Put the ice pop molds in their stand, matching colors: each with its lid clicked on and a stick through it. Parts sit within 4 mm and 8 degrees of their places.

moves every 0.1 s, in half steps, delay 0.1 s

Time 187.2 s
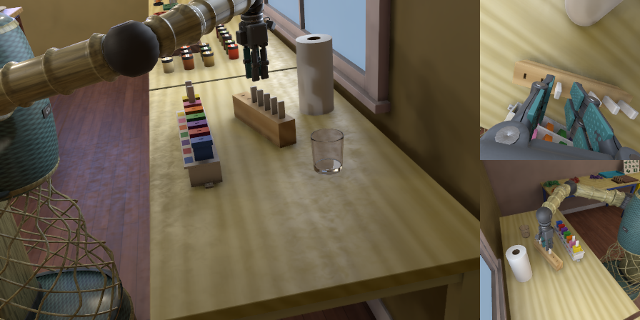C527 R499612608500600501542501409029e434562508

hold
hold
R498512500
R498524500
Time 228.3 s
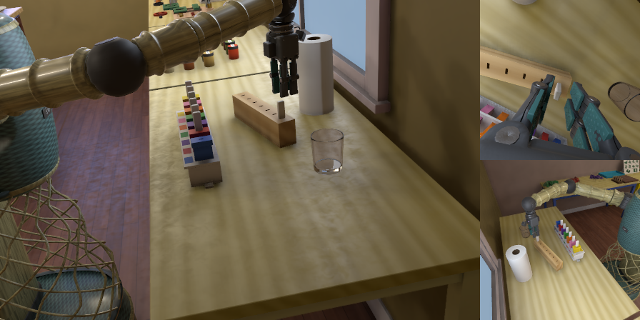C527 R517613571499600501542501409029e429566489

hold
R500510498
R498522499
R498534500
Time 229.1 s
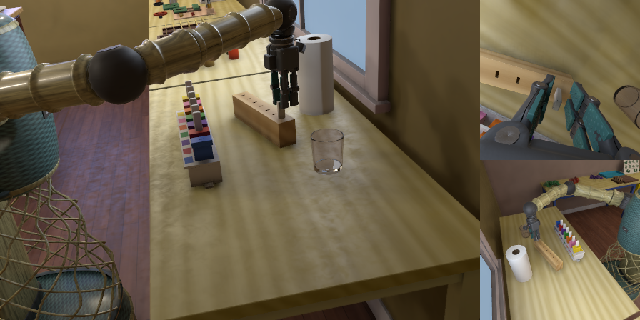C527 R517621571500600501542501409029e430570488

hold
hold
R500498500500500500479
hold
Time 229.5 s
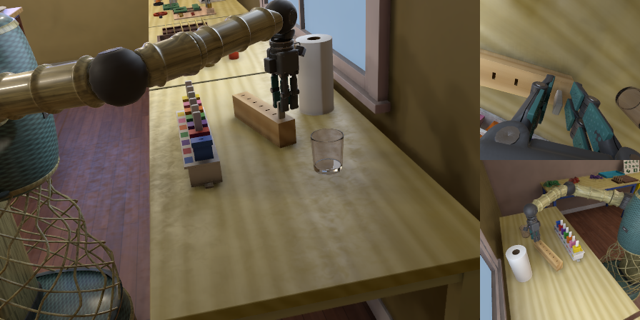C527 R517623571500600501542501409029e430570488

hold
hold
hold
R500500500500500500497
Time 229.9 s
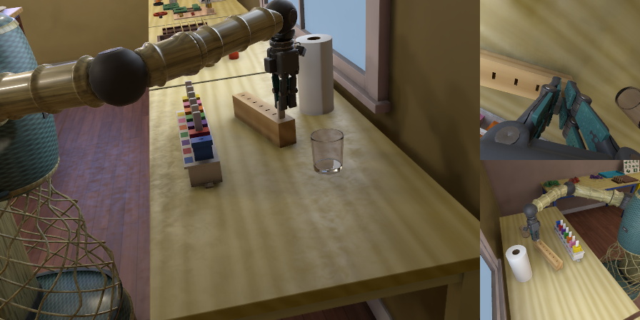C527 R517623571500600501542501409010e430570488

hold
hold
R498482500
R498462500
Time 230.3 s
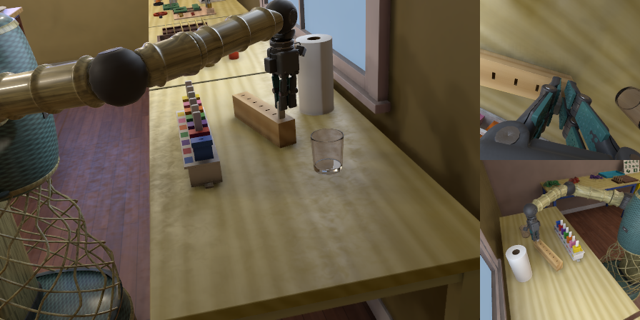C527 R517622571500600501542501409009e430570488

R500436502
R500418502
R498408499
R490408492498502500500
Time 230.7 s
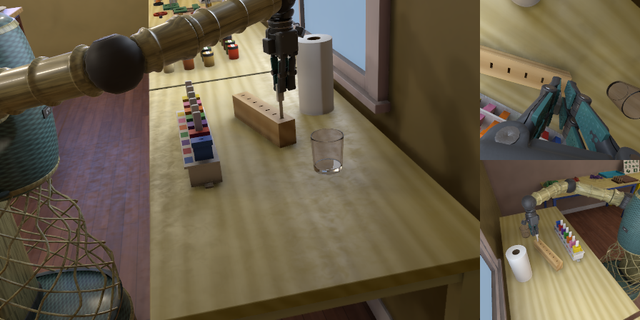C527 R517607571500600501542501409009e429564489

R467418475498506500500
R442434454500508500500
R428452437500512500500e455486416
R420468433500514500500
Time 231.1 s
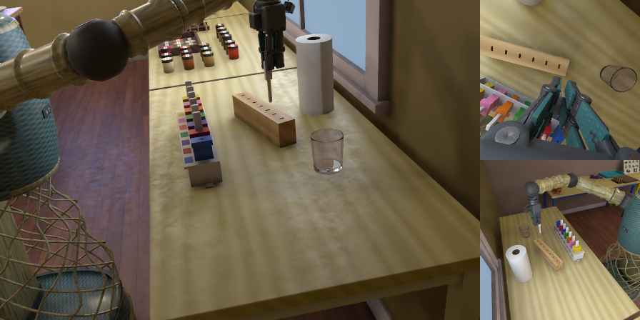C527 R506590561500600501536500407009e421555478

R416482433500512500500
R414488432500512502500
R413492428500514502500
R413500428500514502500
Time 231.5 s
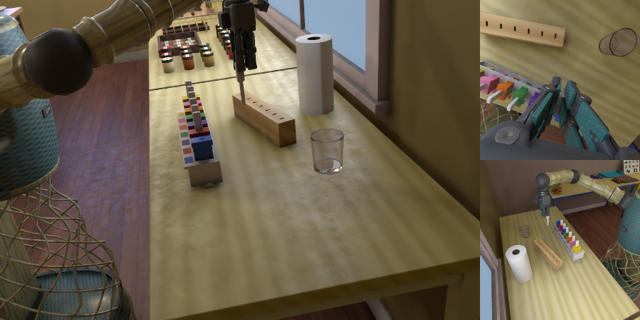C527 R490586549501600501529501404009e412554463

R413508428500514502500
R416514431500514502500e432524422
R424524440499512502500
R439534451499510502500
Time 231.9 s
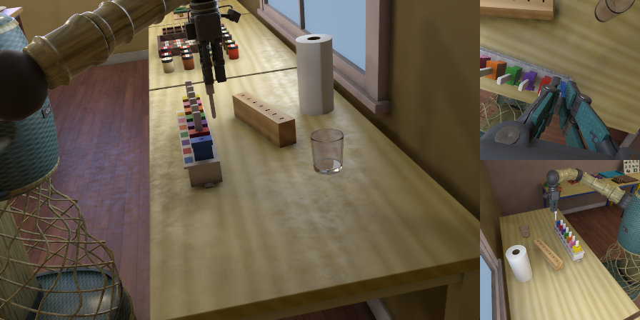C527 R469589531502600501517501402009e393558441

R463532472
R485524489
R498514500
hold
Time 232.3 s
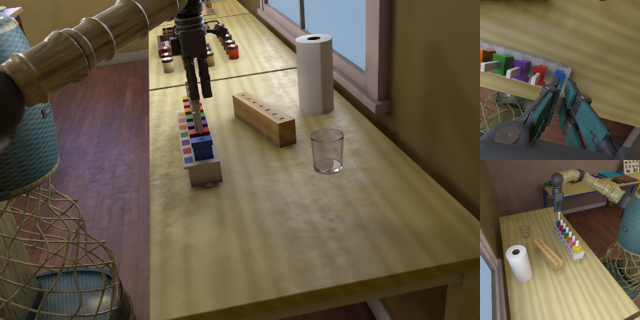C527 R465594527501600501515500401009e389561437

hold
hold
R498508500
R498516500500500502500
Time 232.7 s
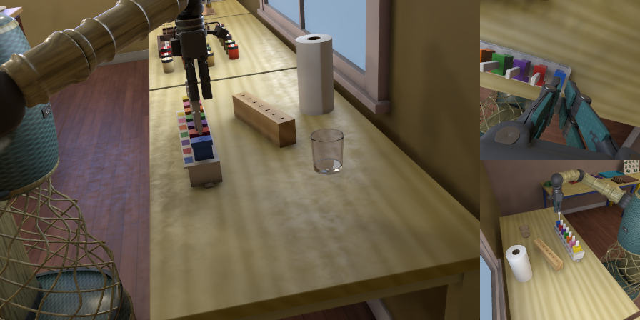C527 R465595527501600501515500401009e389561437

R500516502
R500510502
R498508500
R498510500
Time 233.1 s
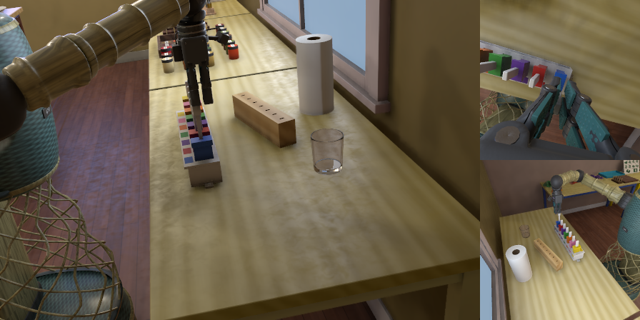C527 R465598528500600501515501401009e389562437

hold
hold
hold
hold
R500522500
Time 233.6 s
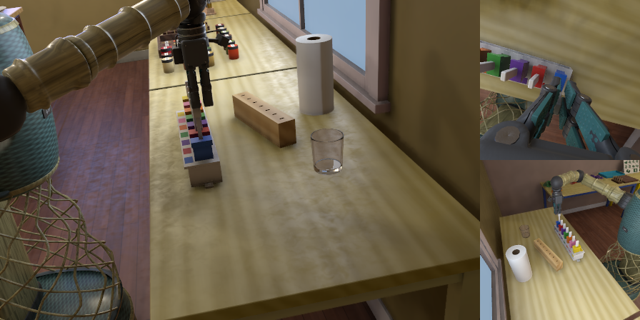C527 R464599528500600501515501401009e389563436

R500546500
R500558502
R500558502
R499542502e498524492
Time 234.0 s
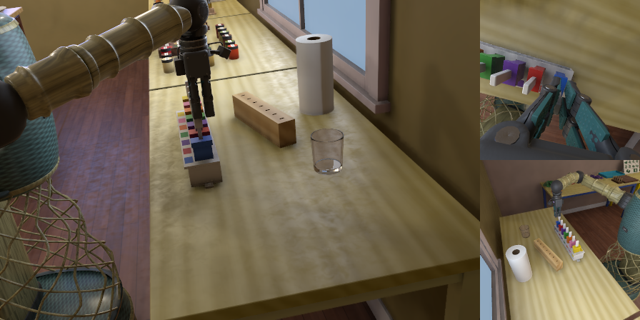C527 R465608527500600501515501401009e389565435

R499524502
R498510500
hold
hold
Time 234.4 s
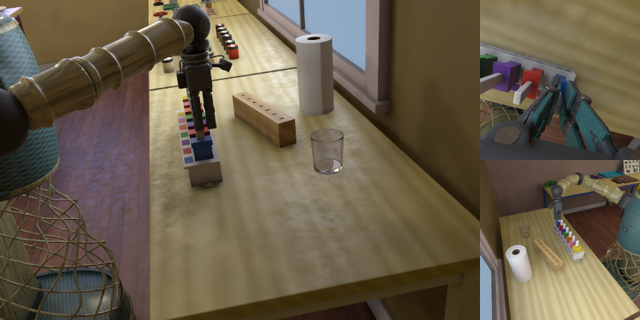C527 R464614527500600501515501401009e389569435

R500502502500500500519
hold
hold
hold
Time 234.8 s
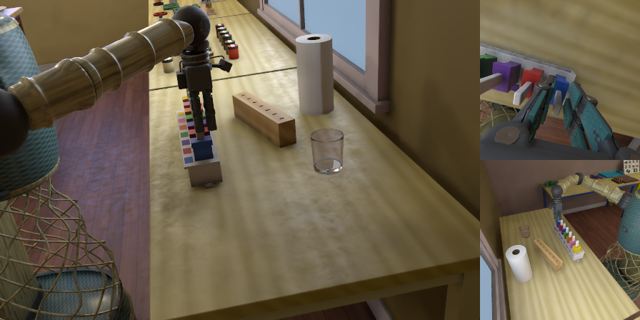C527 R465614528500600501515501401029e389569435

hold
hold
R500486500
R498468500500500500540
R494442501500500500540
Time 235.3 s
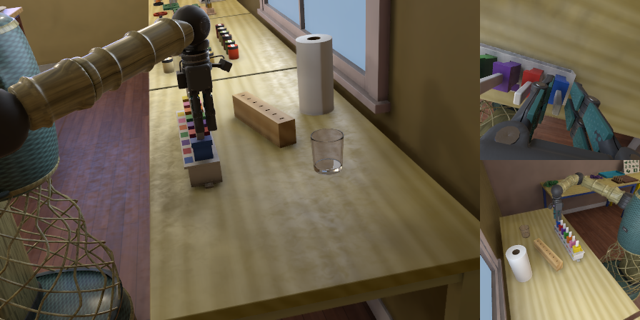C527 R465612527500600501515501401029e389567435

R488422501500500500540
R477416497500500500540
R466422496500500500540
R470444497
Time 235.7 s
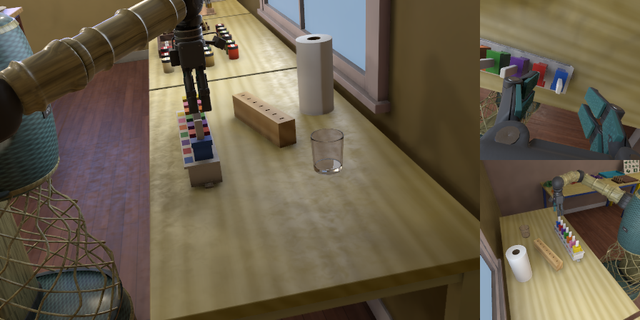C527 R462598527500600501515501401083e387562435

R481466498e496494499
R492484500
hold
hold
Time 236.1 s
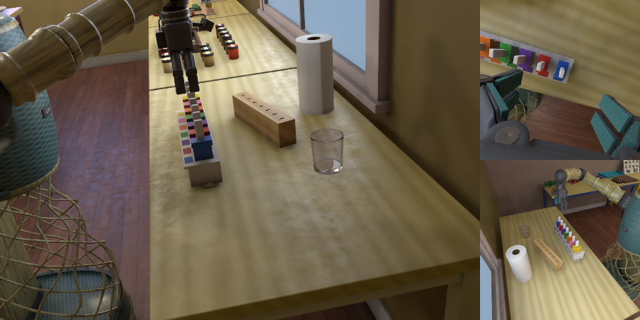C527 R457589526500600501515501401112e385560434

hold
hold
hold
hold
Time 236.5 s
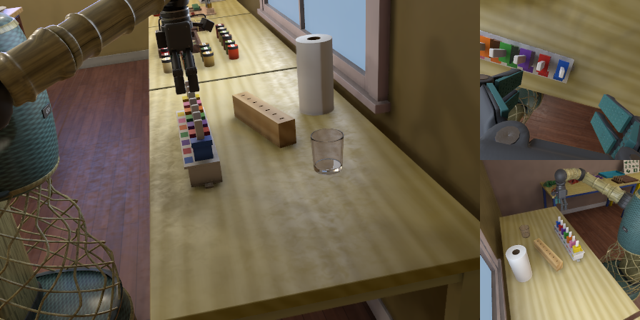C527 R457589526500600501515501401112e385560434

hold
hold
hold
hold
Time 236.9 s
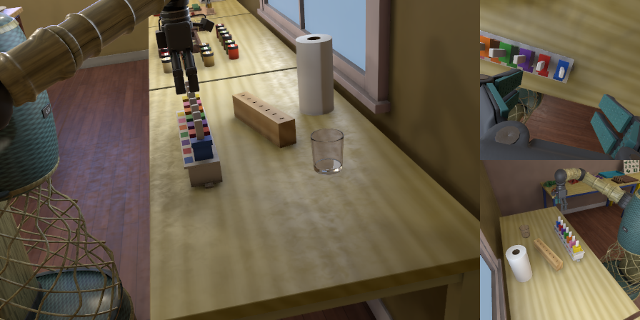C527 R457589526500600501515501401112e385560434

done
